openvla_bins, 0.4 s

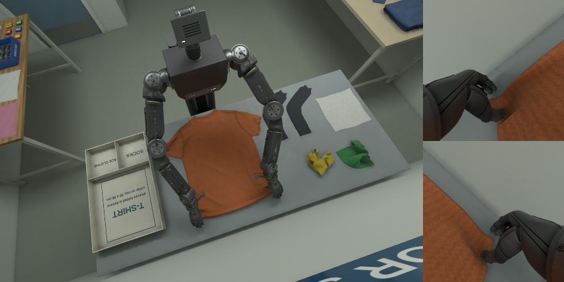R -63 442 1091, 11 47 88, 29 83 -48, 43, tips 13 11 104, 18 67 105, 3 67 106, -11 67 102, -23 69 92. L 354 297 1114, 13 46 88, -42 -77 47, 42, tips 13 -12 104, 18 -67 105, 4 -67 105, -10 -67 102, -23 -69 92. Base. Camera 1187, -7 -35 -93

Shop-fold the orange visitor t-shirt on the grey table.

125 117 102 128 128 128 138 128 129 129 128 128 128 128 128 128 128 128 128 128 128 128 126 117 102 129 131 135 134 128 128 128 128 128 128 128 128 128 128 128 128 128 128 128 128 128 128
